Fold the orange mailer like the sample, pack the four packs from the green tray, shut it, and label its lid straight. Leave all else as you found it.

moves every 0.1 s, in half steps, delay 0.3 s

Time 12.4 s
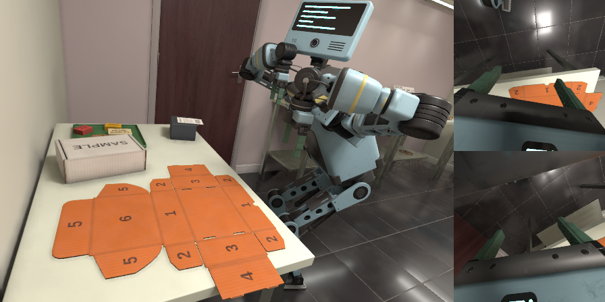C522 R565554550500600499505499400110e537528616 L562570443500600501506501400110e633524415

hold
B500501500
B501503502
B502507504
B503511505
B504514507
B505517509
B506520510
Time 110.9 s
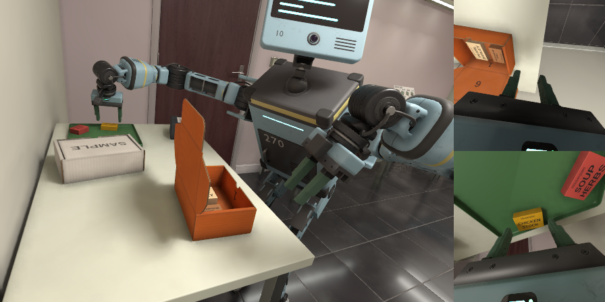C522 R388596522492595530403500476074e450545557 L542564363454589496522508403038e641538370

hold
R498500500500500500497
hold
R500500500500500500497
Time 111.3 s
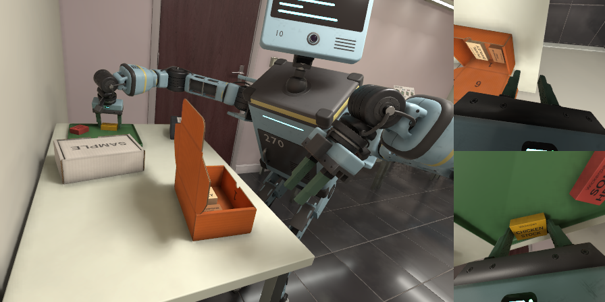C522 R388604524493595530403500476068e450548558 L542564363454589496522508403038e641538370

hold
R500496500500500500497
R502474498
R507450495500498500497
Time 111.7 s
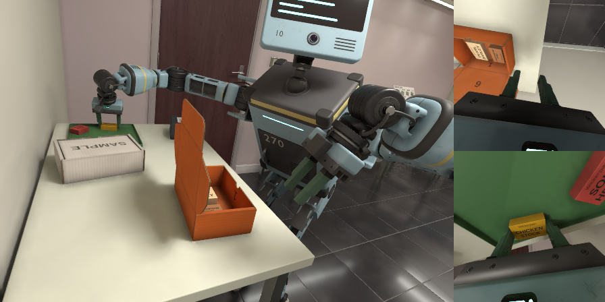C522 R387604524493595530403500476063e450548558 L542564363454589496522508403038e641538370

R524442485500494500500
R541446472500490500497e508474515
R555462460500482500500e506484517
R566480453500472500500e507494519
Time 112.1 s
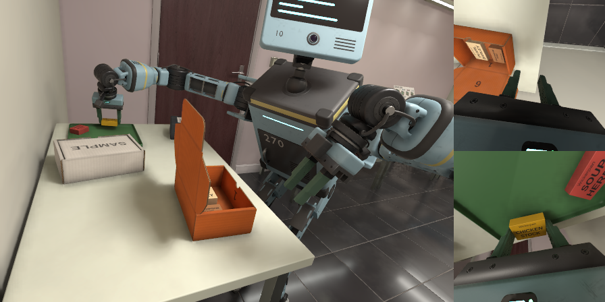C522 R389597523492595530403500475062e451546558 L542564363454589496522508403038e641538370

R574490450500468498500
R580490445500470498500
R583490443500470500500
R583492441500470500500
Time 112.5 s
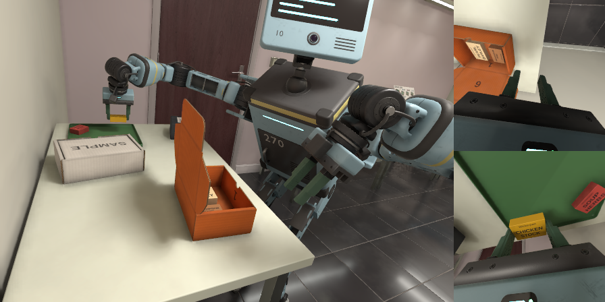C522 R400590516488595529407499462062e452543562 L542564363454589497522508403038e641538370

R583492441500470498500
R583490441500470498500e495486474
R583490443500470498500e494482472
R583490443500472500500e493484465
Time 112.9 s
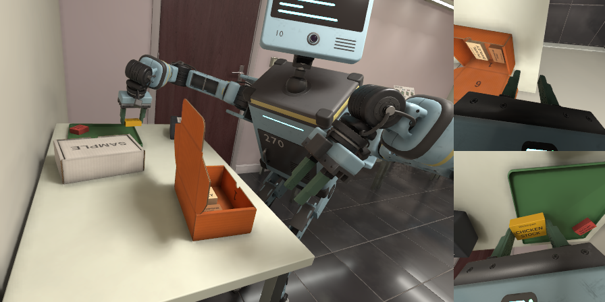C522 R420588502480595524420499440062e452542563 L542564363454589496522508403038e641538370

R583492443500472498500e494480456
R581490443500470498500
R581488441500470500500
R581490443500470500500
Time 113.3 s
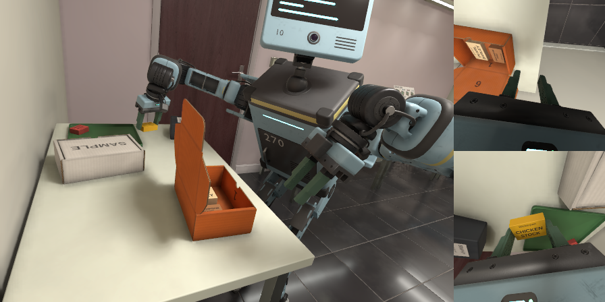C522 R438586489476595520436500423062e451539557 L542564363454589497522508403038e641537370

R583490443500470498500
R583490443500470498500e503478431
R581492441500470500500e507474429
R579492441500470500500e512476424
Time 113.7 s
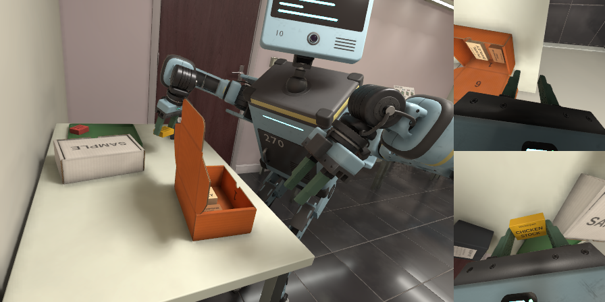C522 R454584478472595515453500412062e450535545 L542564363454589496522508403038e641538370

R572492434500470498500e516480421
R561492427500470498500
R550496417498470500500
R538498408498472500500
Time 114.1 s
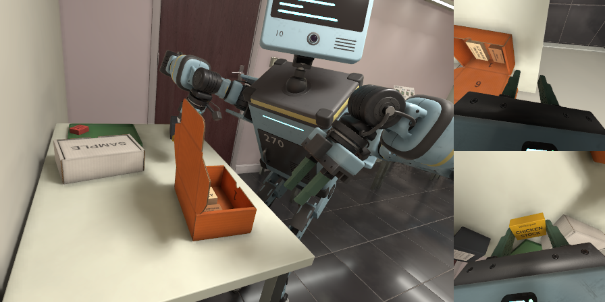C522 R475582463469595507477500403062e452530528 L542564363454589496522508403038e641538370

R534498405500472500500
R532498403500470500500
R532500403498468498500e537498431
R530500405498470498500
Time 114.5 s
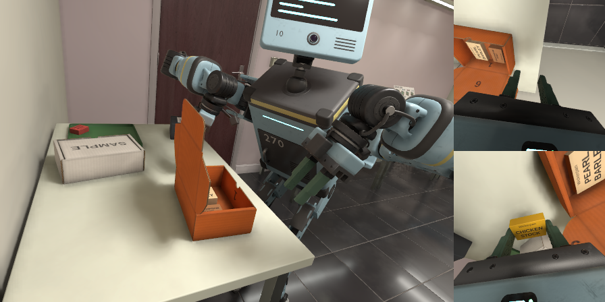C522 R485581444469595500499500400062e457528510 L542564363454589496522508403038e641538370

R528502410498468500500
R526512420500468500500
R518540437500480500500
R508568455498492500500
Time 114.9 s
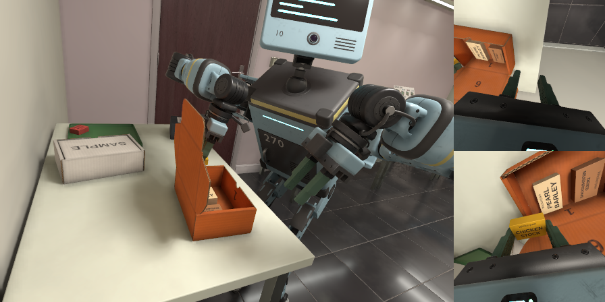C522 R492581423470595493523500403062e465528493 L542564363454589496522508403038e641538370

R501570476
R497554492
R500538500
R500526502
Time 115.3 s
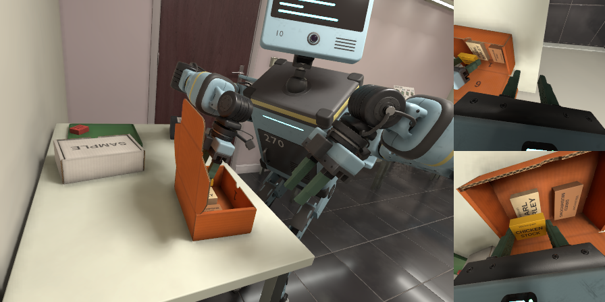C522 R496591410471595489535500406062e471534483 L542564363454589496522508403038e641538370

R500514502
hold
hold
R500504500
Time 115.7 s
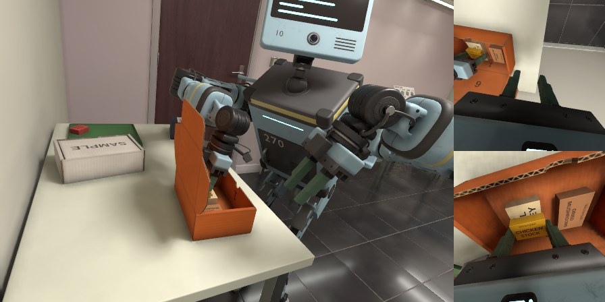C522 R495599410471595489535500406062e471539482 L542564363454589496522508403038e641538370

R500506500
hold
R500506500
hold
hold
R500500500
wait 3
R500500500500500500509
hold
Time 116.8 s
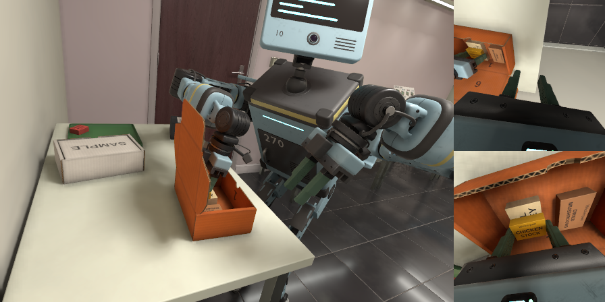C522 R495599410471595489535500406062e471539482 L542564363454589497522508403038e641538370

hold
hold
R500492500
R500470500
R499444506
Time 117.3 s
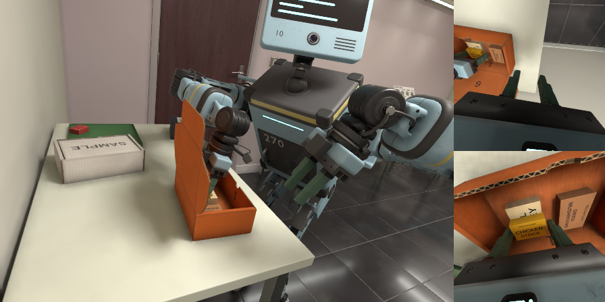C522 R495599410471595489535500406071e470539482 L542564363454589496522508403038e641538370

R496422519
R491424539500502500495
R479454571500506500500
R470484593502510500500
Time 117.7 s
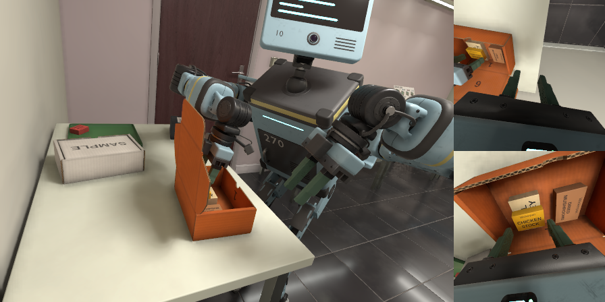C522 R495590411471595489535500406071e470536483 L542564363454589497522508403038e641538370

R465498599502512500500
R465502599500512500500
R463502600500510500500e459498590
R458500598502510500500e466500591
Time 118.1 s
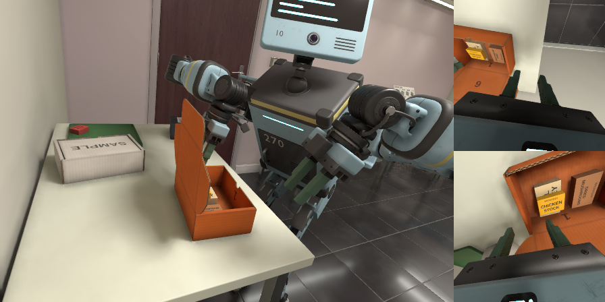C522 R490581427470595490530500405066e464530494 L542564363454589497522508403038e641538370

R454500595502510500500e470504595
R443500586502510500500e475510598
R429500572502512500500e480514595
R417500559500512500500e487520588
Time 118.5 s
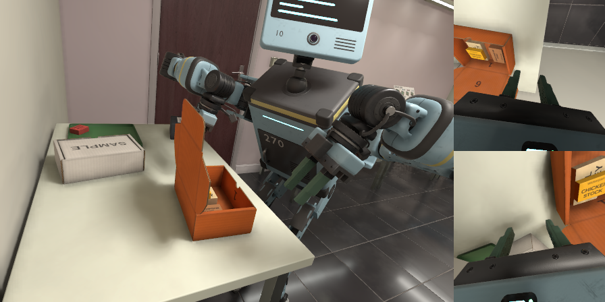C522 R482581449470595492523499403066e454530514 L542564363454589497522508403038e641538370

R409500548500510500500e493520582
R405502545502510500500e497520571
R403500541500510500500e502516560
R403500541500510500500
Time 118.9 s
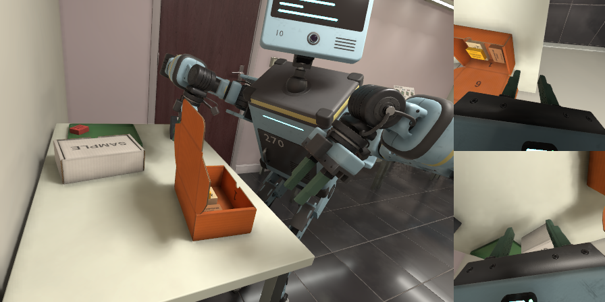C522 R465581464469595495515499401066e450533535 L542564363454589497522508403038e641538370

R404502541500510502500
R404504541500510502500
R404502541500510500500
R404500541500510500500
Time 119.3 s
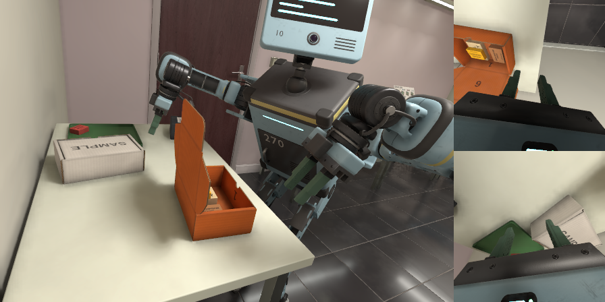C522 R444581474470595497507500400066e450537550 L542564363454589496522508403038e641538370

R403500541500510502500e505504522
R404502541500510502500e504498514
R404500541500510502500
R404500541500510500500
